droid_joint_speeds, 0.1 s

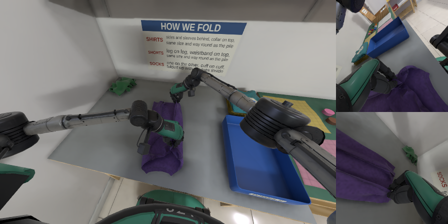R joints 76 2 -74 34 96 -57 -64, 628 44 51, 10 -2 -100, 13 99 -1, 0, tips 15 40 125, 22 52 126, 3 49 126, -13 47 122, -28 49 109. L joints 61 54 -77 129 68 -53 -8, 335 29 80, 1 0 -100, -19 98 0, 0, tips 16 -37 124, 21 -52 126, 5 -51 126, -13 -47 122, -28 -49 109. Torso joints 259. Base. Head 9 43. Camera 128 13 529, 64 11 -76, 15 -99 -2

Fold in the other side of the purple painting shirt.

[0.00, -0.46, 0.10, -0.77, 0.07, 0.03, -0.40, 1.00, 0.000, 0.000, 0.000, 0.000, 0.000, 0.000, 0.000, 0.000, 0.000, 0.000, 0.000, 0.000, 0.000, 0.000, 0.000, -0.20, 0.30, -0.06, -0.13, 0.28, 0.31, -0.75, 1.00, 0.000, 0.000, 0.000, 0.000, 0.000, 0.000, 0.000, 0.000, 0.000, 0.000, 0.000, 0.000, 0.000, 0.000, 0.000, 0.000, 0.000, 0.000, 0.00, 0.00, 0.00]
